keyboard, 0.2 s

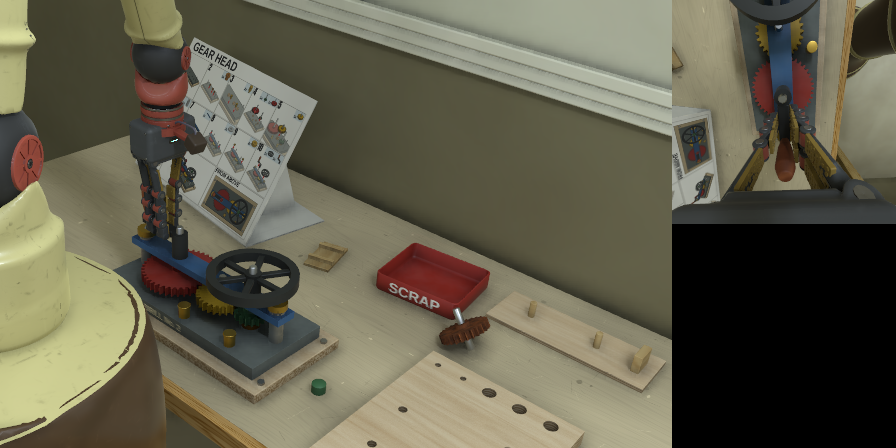R -222 681 1199, 0 100 0, -65 0 -76, 17. Base. Camera 823, 4 48 87, 100 -8 0

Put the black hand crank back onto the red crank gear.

> r1 w1 z25
